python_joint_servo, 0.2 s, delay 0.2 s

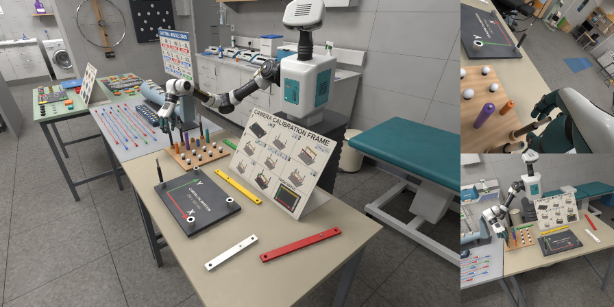R joints 33 44 100 62 -88 -17, 541 -389 920, 3 2 -100, 87 50 4, 24, tips 16 29 123, 23 68 125, 6 68 125, -10 40 65, -21 39 59. Torso joints 277. Base. Camera 956 742 1466, -49 -71 -52, -81 59 -4
arm.servo_j([0.584, 0.766, 1.742, 1.076, -1.536, -0.305])
arm.gripper.move(0.024)
arm.move_thumb(0.016, 0.029, 0.123)
arm.move_index(0.023, 0.068, 0.125)
arm.move_middle(0.006, 0.068, 0.125)
arm.move_ring(-0.010, 0.040, 0.065)
arm.move_little(-0.021, 0.039, 0.059)
torso.move(0.277)
base.move(0.000, 0.000, 0.000)

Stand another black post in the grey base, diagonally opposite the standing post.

arm.servo_j([0.561, 0.758, 1.734, 1.065, -1.510, -0.321])
arm.gripper.move(0.027)
arm.move_thumb(0.015, 0.025, 0.125)
arm.move_index(0.023, 0.068, 0.126)
